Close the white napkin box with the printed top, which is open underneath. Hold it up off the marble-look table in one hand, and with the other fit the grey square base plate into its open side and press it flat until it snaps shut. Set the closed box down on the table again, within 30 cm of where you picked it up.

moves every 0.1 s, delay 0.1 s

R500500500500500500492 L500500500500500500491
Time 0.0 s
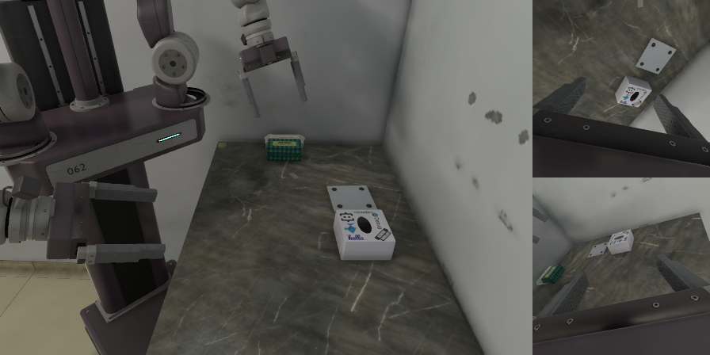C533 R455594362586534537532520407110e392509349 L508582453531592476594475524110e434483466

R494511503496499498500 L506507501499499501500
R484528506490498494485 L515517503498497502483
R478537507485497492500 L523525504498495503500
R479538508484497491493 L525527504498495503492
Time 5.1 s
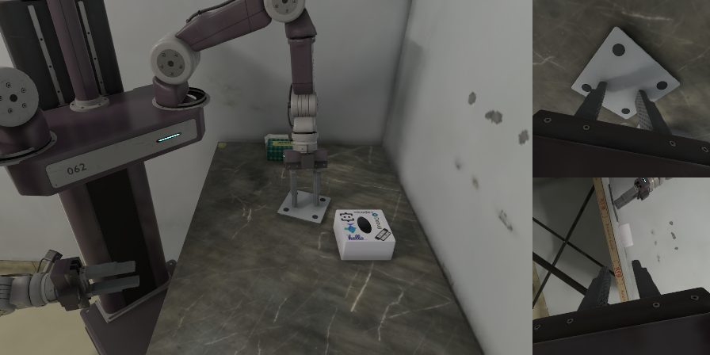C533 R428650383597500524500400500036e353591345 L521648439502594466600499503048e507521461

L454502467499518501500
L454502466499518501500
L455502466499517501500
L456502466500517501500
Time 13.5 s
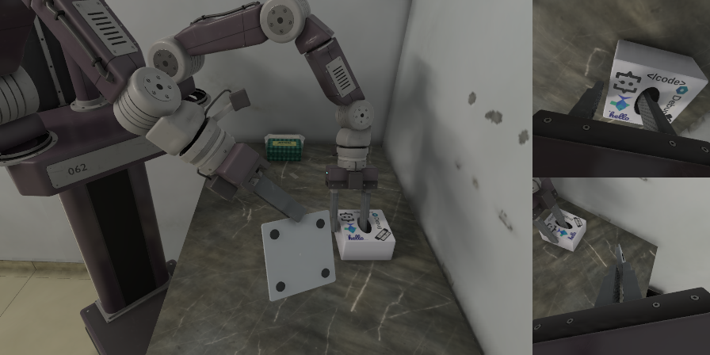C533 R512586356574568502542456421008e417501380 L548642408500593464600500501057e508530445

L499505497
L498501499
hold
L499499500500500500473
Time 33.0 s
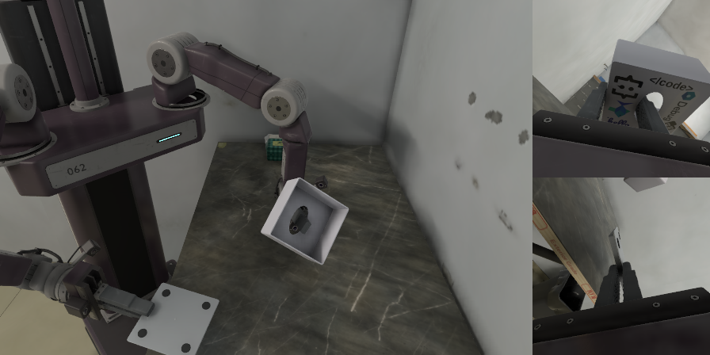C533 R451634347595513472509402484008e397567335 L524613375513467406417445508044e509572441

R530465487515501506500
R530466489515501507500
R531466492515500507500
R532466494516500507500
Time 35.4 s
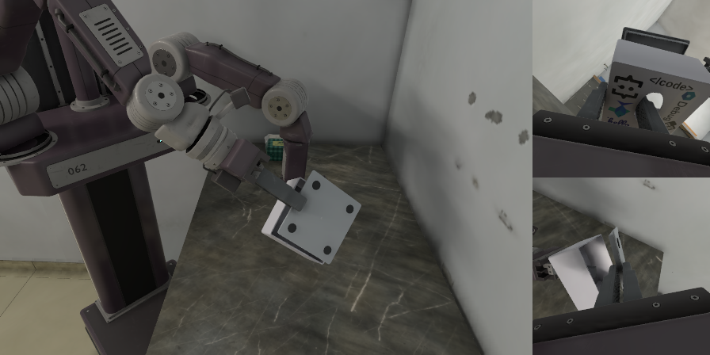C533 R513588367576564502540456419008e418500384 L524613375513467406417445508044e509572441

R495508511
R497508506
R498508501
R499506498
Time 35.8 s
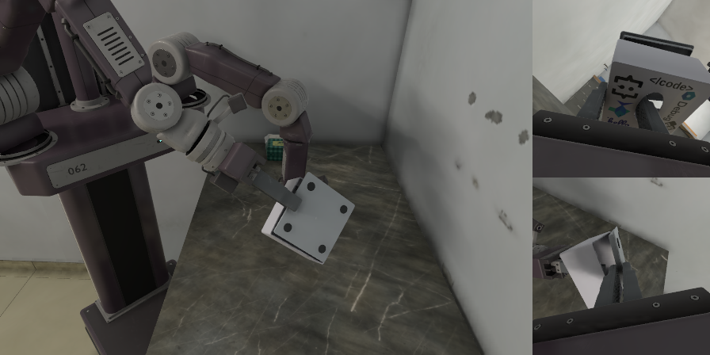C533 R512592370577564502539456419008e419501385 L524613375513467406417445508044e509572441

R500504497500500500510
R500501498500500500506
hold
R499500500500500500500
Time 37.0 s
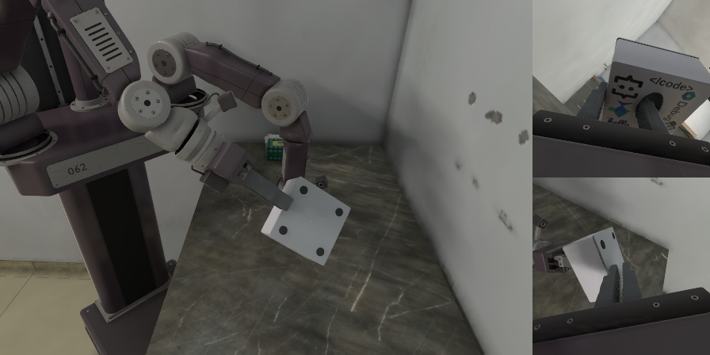C533 R509590369576565505542457420008e417499384 L524613375513467406417445508044e509572441

R521514498504489508492
R521517501504489509500
R520518502504489509500
R518520503503491507500
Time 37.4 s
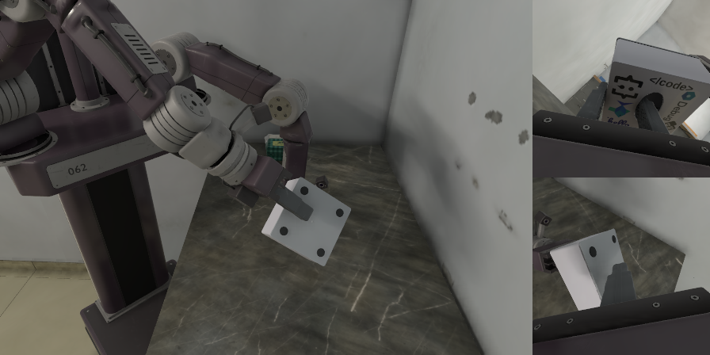C533 R518595367566572519557467425000e425509378 L524613375513468406417445508044e509572441

R515520505502494505500
R508512505
hold
R499498500
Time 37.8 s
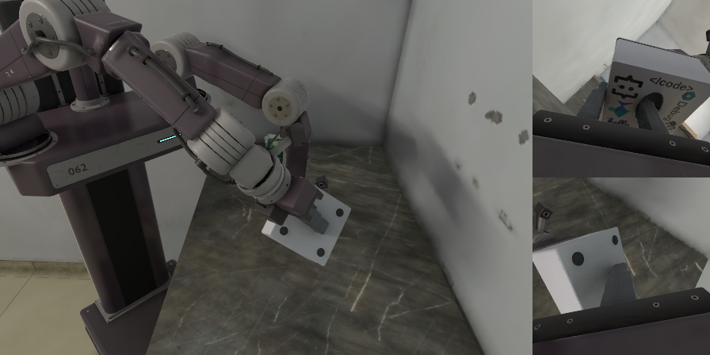C533 R525603369558577528567475430000e433522375 L524613375513467406417445508044e509572441

hold
hold
R498501503
R497503506
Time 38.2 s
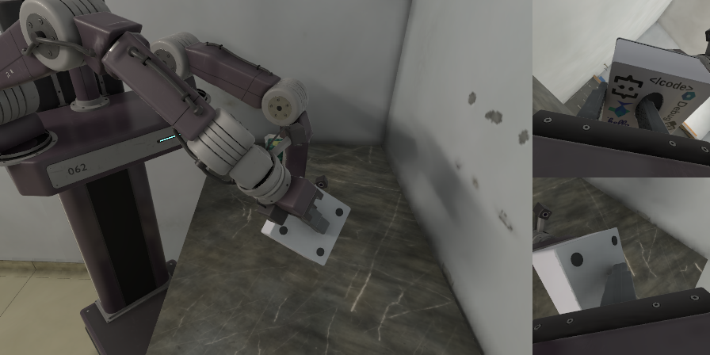C533 R525603369558577527566475430000e433522375 L524613375513467406417445508044e509572441

R496504507
R496505507
R497506508
R497508509
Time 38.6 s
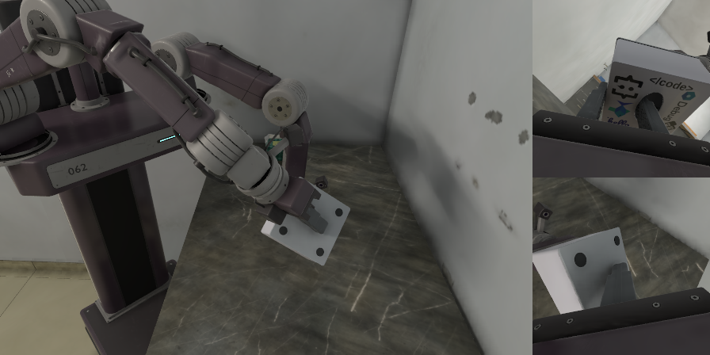C533 R524604370559576527566474430000e433521376 L524614375513467406417445508044e509572442

R497509510
R496510511
R496511513
R496512514
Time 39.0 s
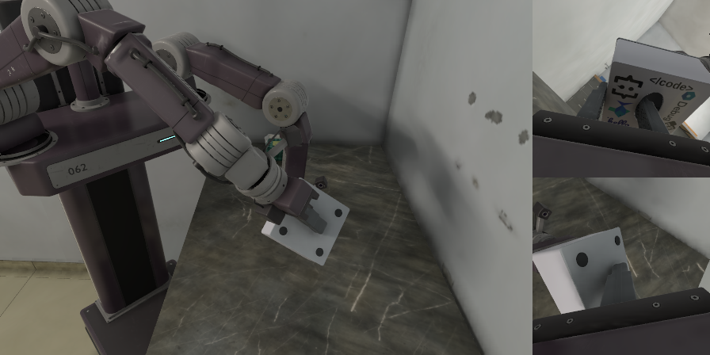C533 R524605371560576526565473429000e433520376 L524614376513468406417444507044e509573442

R496512513
hold
hold
R494494498
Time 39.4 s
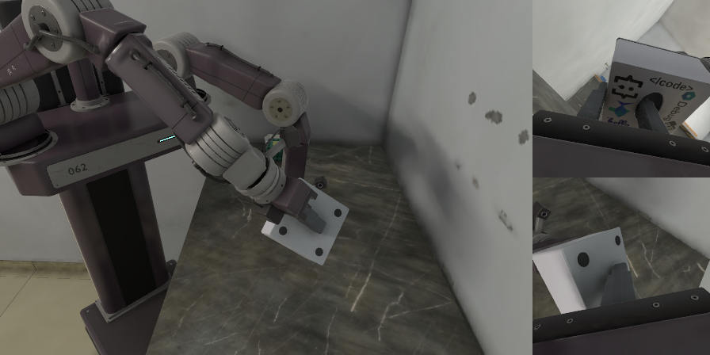C533 R524606372560576525565472429000e433520377 L524615377513468406417444507044e509573443

R490480486502497502510 L499491493500500500500
R479474480501498501507 L502495494503499507500
R467475479500500501511 L501498498505498515500
R457482484 L500499500506498518500
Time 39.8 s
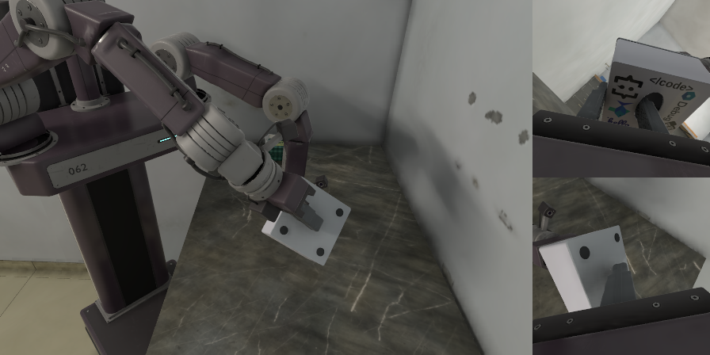C533 R520600367559576527566474430000e430517374 L524613375514470406419441507044e509570441

R452487488500500500508 L500500500506498518500
R450489490 L500500500506498518500
R450490489501499501517 L501501500507498518500
R450491489 L500501500507498518500
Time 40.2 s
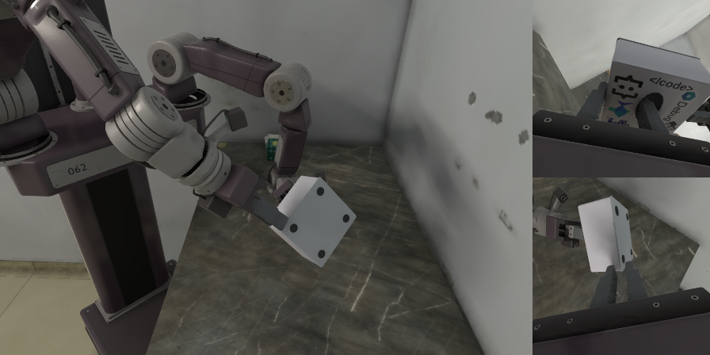C533 R499593361559576527566474430027e415503373 L525614375525485404441420497044e510559439

R451491489500499501510 L499501501507498518500
R451490490 L498501501508498517500
R450490490500500501514 L499502502508498517500
R450490489 L498502502508498517500
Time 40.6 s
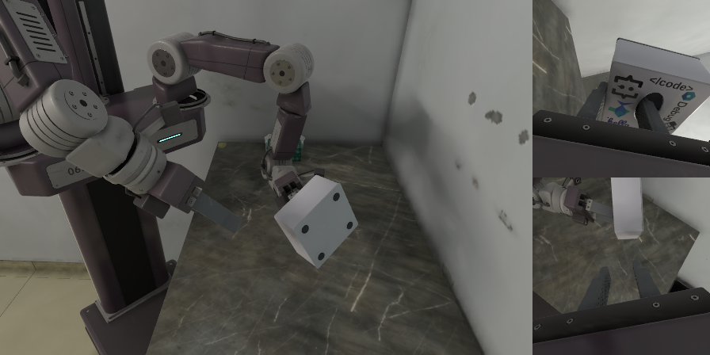C533 R479589356559576527566474430050e403495373 L525615375529504405464408485044e510548438

R452491489500500501519 L497503502509498517500
R458492491 L497503502509498517500
R466493492 L497503503509498517500
R480496496 L497504504509498517500
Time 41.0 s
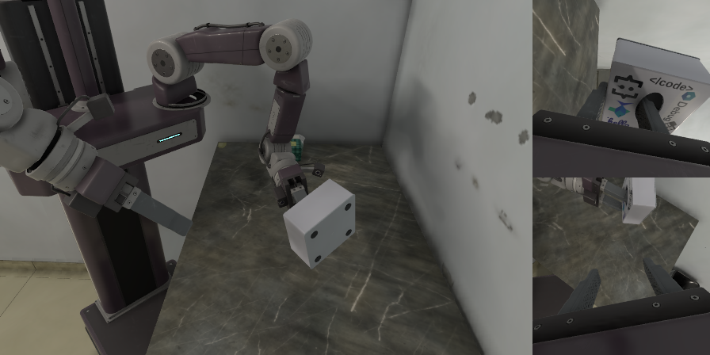C533 R461585352559576527566474430070e393491374 L524617376529523407489405472044e507536438

R492499499 L496504504510497517500
L496504504510497516500
L495504505510497516500
L495505506510497516500
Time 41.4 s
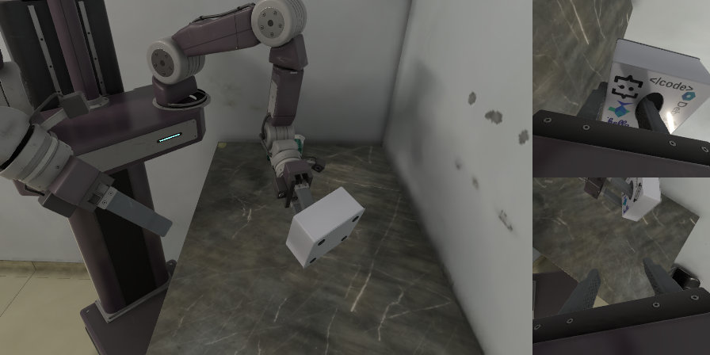C533 R457585351558577527567475430070e393491374 L523619378525543413513410459044e503525438

L494505506511497516500
L494505506511497515500
L493506507511497515500
L492507508511496515500
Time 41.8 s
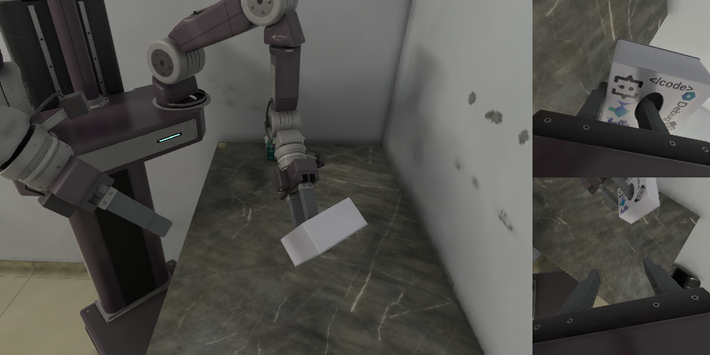C533 R457585351558577527567475430070e393491374 L521621380517559421533421448044e499518438

L492507508511496515500
L492506508512495515500
L491507509512495515500
L490507510512494514500
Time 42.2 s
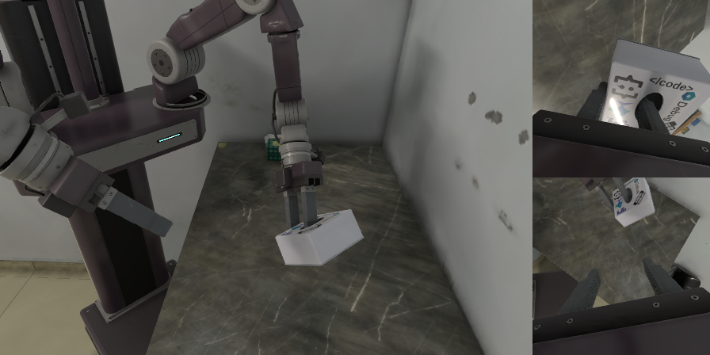C533 R457585351558577527567475430070e393491374 L517625383506574433552441439044e496513438

L490508510512493514500
L490509511512493514500
L489510512512493513500
L488510513512492513500
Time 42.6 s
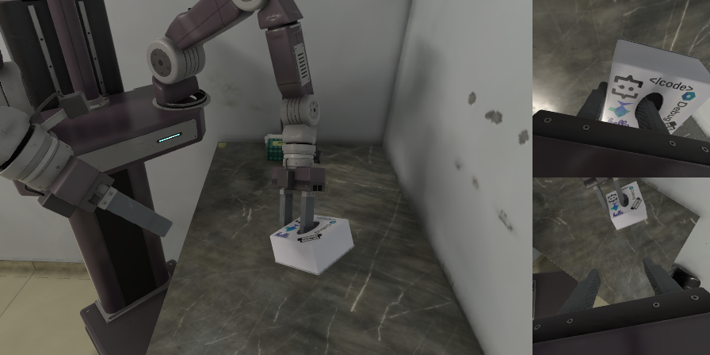C533 R457585351558577527567475430070e393491374 L513629388494586450570468436044e494513436

L488510513512490513500
L488511513512489512500
L488513512511490511500
L490518509508493508500
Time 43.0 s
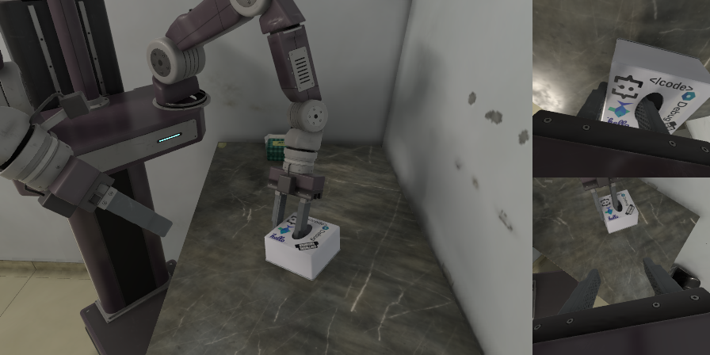C533 R457585351558577527567475430070e393491374 L508634393483592464582492443044e495516433

L494521506504496504500
L497519503502498501500
L499514502
L499508501
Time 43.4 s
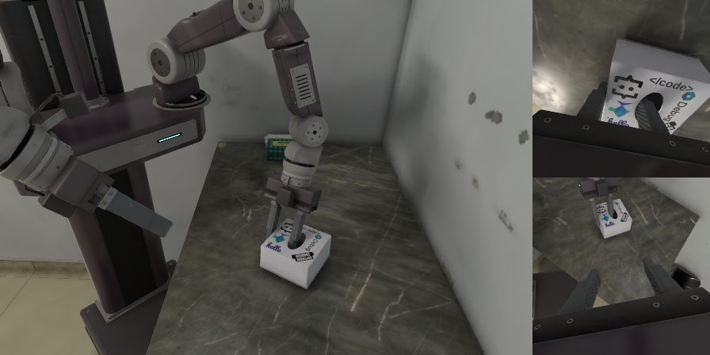C533 R457585351558577527567475430070e393491374 L506642395480593468585501447044e497521431

hold
hold
hold
hold
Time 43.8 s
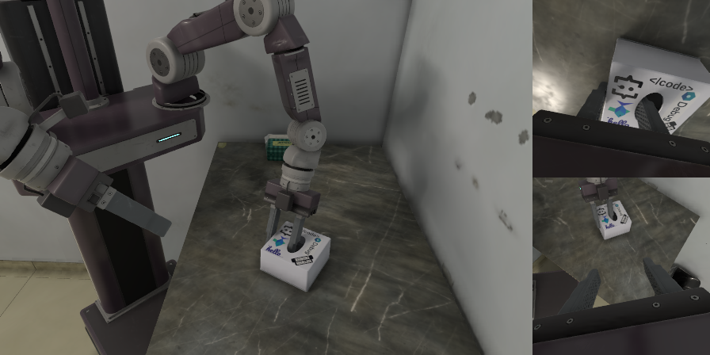C533 R457585351558577527567475430070e393491374 L506644395481593469585500447044e498522431

hold
R500499501
R501499501
hold
hold
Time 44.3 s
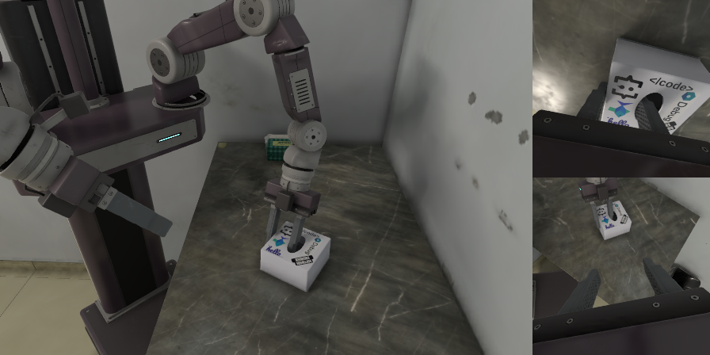C533 R458585351558577527567475430070e393491374 L506644395481593469585500447044e497522431

hold
L500499501500500500500
hold
hold
hold
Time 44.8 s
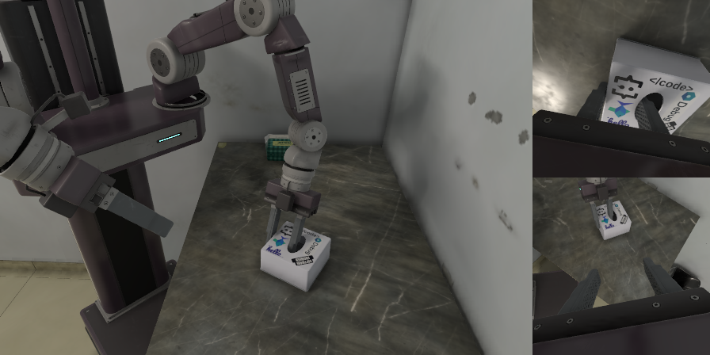C533 R458585351558577527567475430070e393491374 L507644395480593470585501447044e498522431

L499499500500500500512
hold
hold
hold
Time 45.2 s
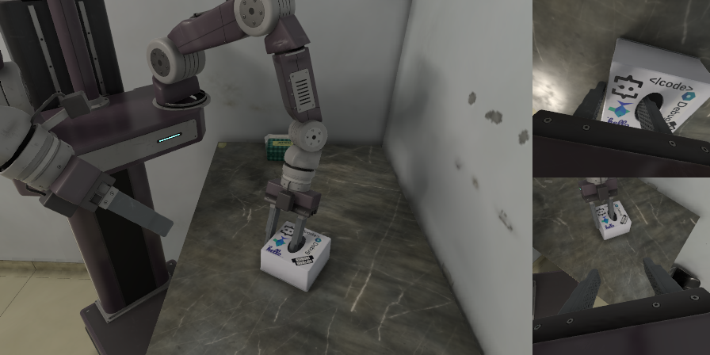C533 R458585351558577527567475430070e393491374 L506644395480593470585501447056e497522431

hold
L500493503499500500500
L502484506
L504477508499500500500
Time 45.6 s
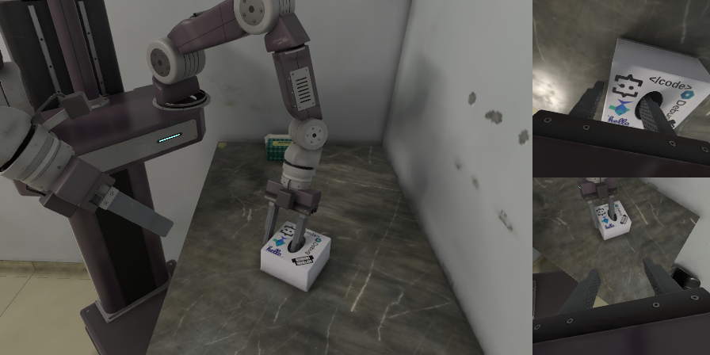C533 R458585351558577527567475430070e393491374 L507641396480593469585500447056e497520432

L505475509499500500507
L504470509
L504463509500500500514
L504458508
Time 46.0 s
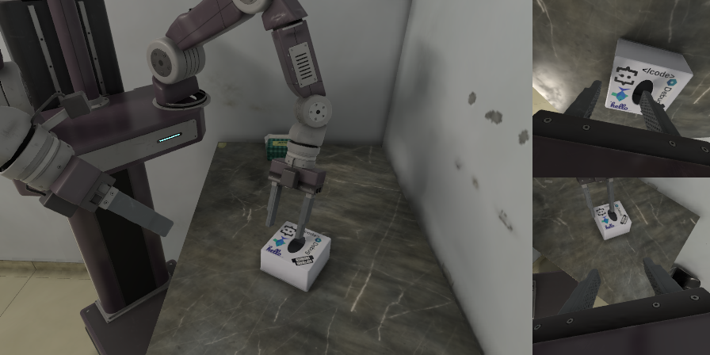C533 R458585351558577527567475430070e393491374 L509630399480593468585500448070e495513437

L504458509
L503470507
L501487503
hold
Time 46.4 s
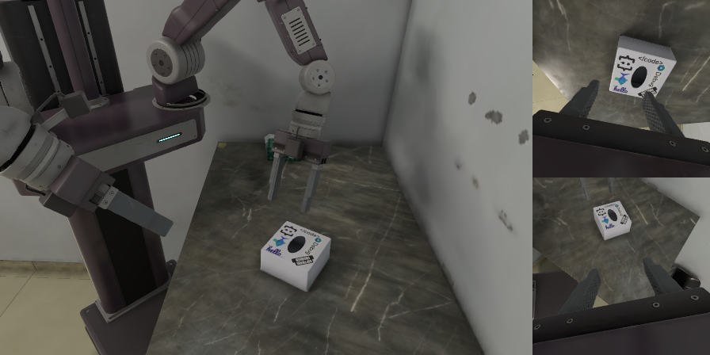C533 R458585351558577527567475430070e393491374 L511616402481593468585500448070e489503443

hold
hold
hold
hold
hold
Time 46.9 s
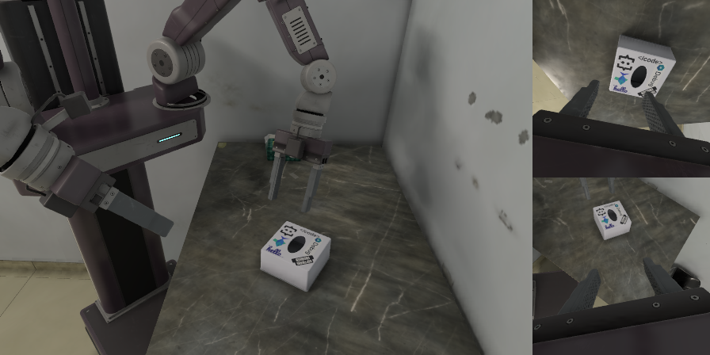C533 R458585351558577527567475430070e393491374 L511616402480593468585500448070e489503443

hold
hold
hold
hold
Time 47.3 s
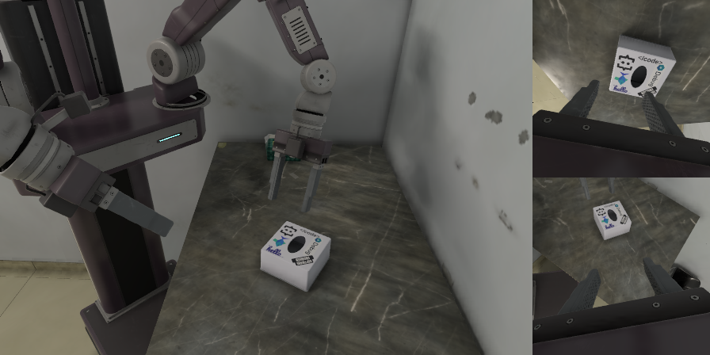C533 R458585351558577527567475430070e393491374 L511616402480593468585500448070e489503443

hold
hold
hold
hold
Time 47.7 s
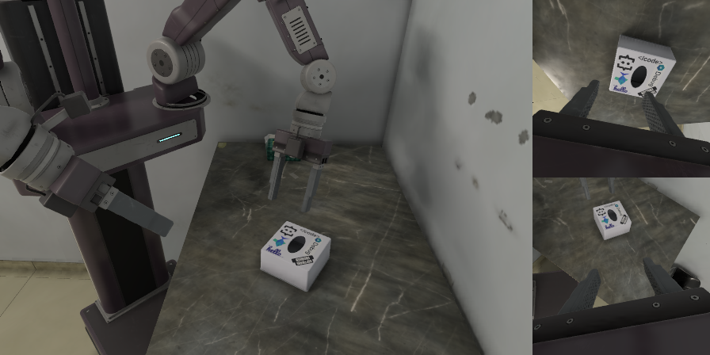C533 R458585351558577527567475430070e393491374 L511616402480593468585500448070e489503443

done
